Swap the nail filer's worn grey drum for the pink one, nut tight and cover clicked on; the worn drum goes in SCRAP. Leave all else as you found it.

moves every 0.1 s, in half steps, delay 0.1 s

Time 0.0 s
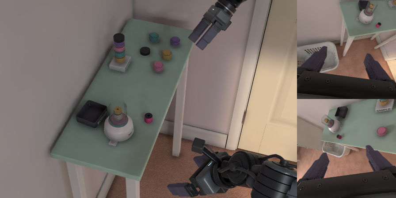C545 R540728536438567459486543589094e657682554 L524728409447572545564499577094e624670337

hold
L498500501
L493498505500496500500
L482496510500490500500e498518520
L472492518502484499500e495532535
L465490527502480499500e492540549
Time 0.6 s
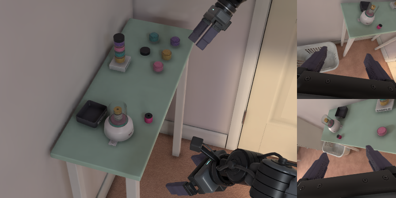C545 R540728535438567459486543589094e657682554 L522728410446572543561499579094e624672339

L458486536502476499500e488544563
L457482547503472497500e483546578
L458476557506472494500e477546591
L460468567507472491500e472542601
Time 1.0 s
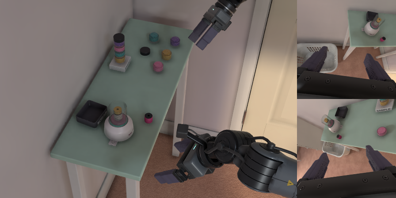C545 R540728536438567459486543589094e657682554 L513725417440572534546497589094e621682353

L465462576507472489500e466536609
L474456583505476485500e463526612
L484450586507480485500e463514612
L491446588507482485500e466504607
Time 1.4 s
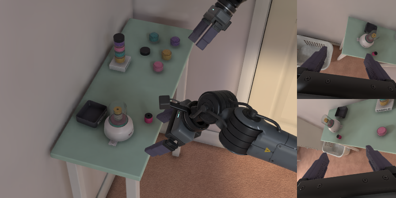C545 R540728536438567459486543589094e657682554 L506717434441576526526488596094e614690377

L500446585507486483500e469498600
L506448576505492485500e472492590
L505452564504494488500e479488573
L507462550503496490500
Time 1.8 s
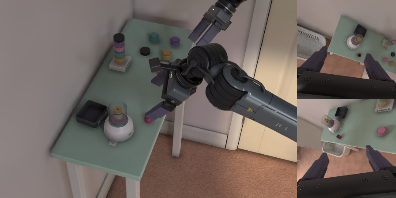C545 R540728536438567459486543589094e657682554 L505705453447582524514480597094e607689399

L508472535502498493500
L504486518
hold
L500500500
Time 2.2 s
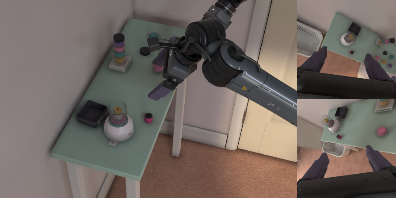C545 R540728536438567459486543589094e657682554 L506698461451584524511478597094e604687408

hold
hold
R495492491504500499500 L500500500498504501495
R486480479508502499496 L500500500494508502482
R475464460514502497500 L500500500491516505500
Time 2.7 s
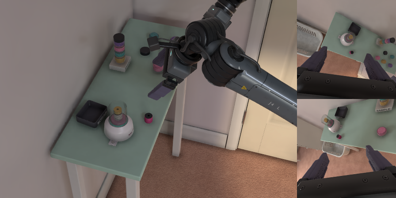C545 R540727535438567459487542590094e656682554 L506698461451584524512479597094e604687408

R468454444521502495493 L500500500487524507466
R460444435526502495500 L499500498484528508500
R460440434526502495496e438496469 L499498498482530510477
R460440434526502495500 L500500500484530510500
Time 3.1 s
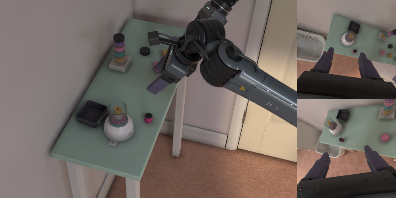C545 R533717524439574471489528595087e649681551 L506698461452584524529489595060e603687408

R459440432526504495500 L500500500486526507495
R461442437526504495500 L498500501489518504500
R464446440523502494496 L500500500494512502500
R474460456517502494500 L500500500498506501500
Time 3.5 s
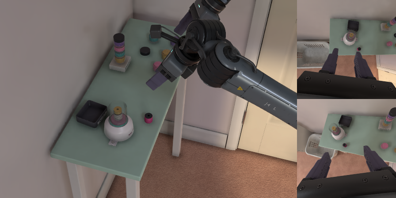C545 R524704509442580488492509599084e632678543 L506698461451584524547502588042e601686408

R484476474509500497500
R493490487504500499500
hold
hold
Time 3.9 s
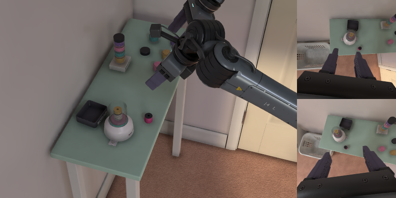C545 R520698502444583496493500600080e622674536 L506698461452584525550503587042e601686408

hold
hold
B501500501
B509503505
R500500500 B522508513
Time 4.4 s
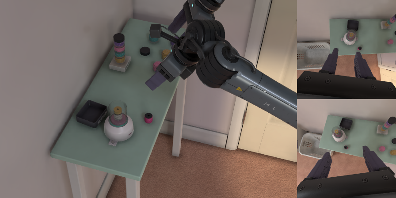C545 R520698501444583496493500600080e622674536 L506698461452584525549503587042e601686408

L495496498 B536513522
B546516527
B549517528
B544516526
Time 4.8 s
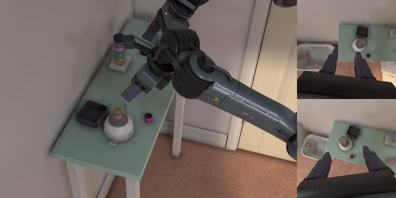C545 R498698491444582492486500599080e602674533 L488698449450584521543503590042e589686404

B534513521
B519507512
hold
hold
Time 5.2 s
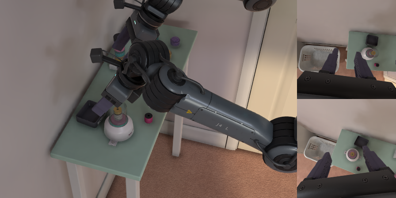C545 R482697481445582489481500598080e580674527 L474698438449584519538503592042e575686399

hold
hold
hold
hold
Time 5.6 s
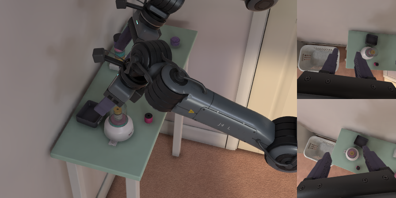C545 R484698481445583489481500598080e581674528 L475698439449584519538503592042e576686399

R500502500 L500502500
R500512500e500512500 L500512500e500512500
R500526500e499526498 L500526500e501526502
R502538499e500538500 L502538499e501538502
R500544500e501542504 L500546500e501542496
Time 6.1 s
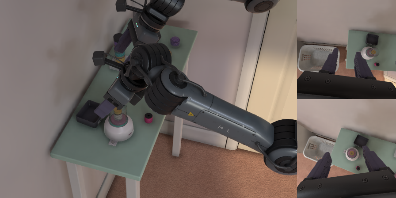C545 R484701481445583489481500598080e581676528 L475701439449584519538503592042e576689399

R500550500e503542508 L500552500e500542489
R500546500e501540504 L500546500e500540494
R500540500e500540500 L500538500e500540500
R500538500e500540500 L500536500e499540503
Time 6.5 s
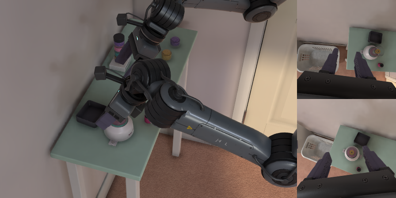C545 R484711481445583489481500598080e581686529 L475712439449584519538503592042e576698397

R500542500e501540502 L500542500e500540500
R500542500e500540500 L500542500e500540500
R500538500e499540498 L500538500e501540502
R500538500e499540498 L500536500e501540502
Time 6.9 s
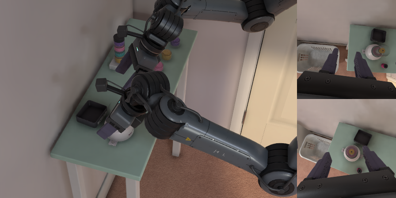C545 R484721481445583489481500598080e581695529 L475721439449584519538503592042e576707397

R500540500e500540500 L500540500e501540502
R500540500e500540500 L500542500e500540500
R500536500e499540496 L500536500e499540504
R500524500e497538491 L500524500e498536513
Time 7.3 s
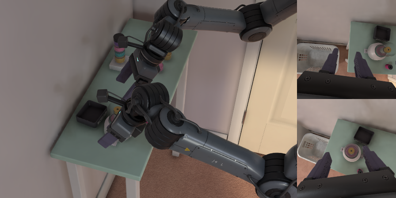C545 R484729481445583489481500598080e581704529 L475730439449584519538503592042e576716397

R500510500e497520492 L500510500e500520511
hold
hold
hold
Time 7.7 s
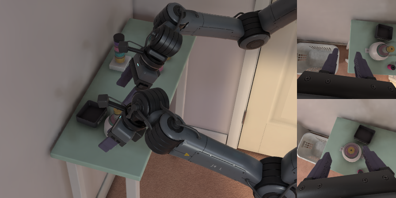C545 R484732481445582489481501598080e581709527 L475733439449584519538503592042e576721399

hold
R497514503
R494528506
R491550510
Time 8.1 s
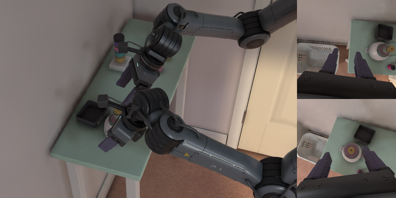C545 R483734481445583489481500598080e581709528 L475733439449584519538503592042e576721399

R485570512
R475574507
R468566499
R473544497
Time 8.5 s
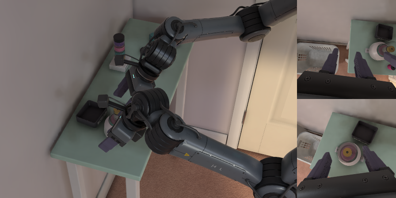C545 R480748483445583489481500598080e582707535 L475733439449584519538503592042e576721399

R484524497501500502469
R491512499
R495506498500500500500
hold
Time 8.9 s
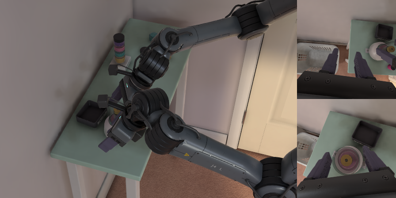C545 R475754483444582489481500598080e580706534 L475733439449584519538503592042e576721399

hold
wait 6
R502500499
hold
hold
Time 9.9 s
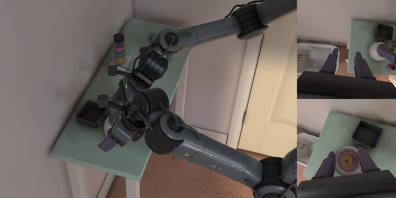C545 R475755483445583489481500598057e580706534 L475733439449584519538503592042e576721399

R502492499
R503484501
R502476499e501504496
R502464499e500502494 L501500502
R503462501e497500492
